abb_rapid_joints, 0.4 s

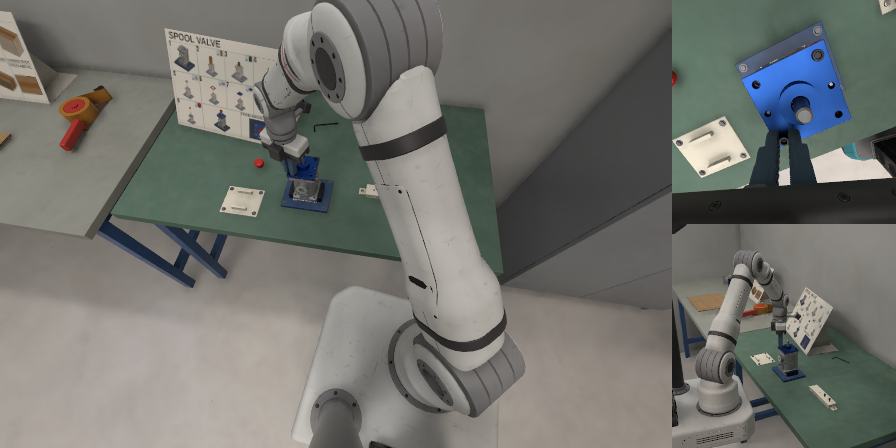R joints -49 38 97 1 46 -118, 429 427 158, -1 0 -100, -23 -97 0, 8. Torso joints 555. Camera -14 168 767, 45 13 -88, 28 -96 0
MoveAbsJ [-49.0,38.2,96.7,0.6,45.6,-118.2], vmax, fine, tool0;
g_MoveTo 8.5;
Set_torso [555.0];

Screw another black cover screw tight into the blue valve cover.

MoveAbsJ [-49.1,38.3,96.6,0.7,45.6,-63.2], vmax, fine, tool0;
g_MoveTo 0.0;
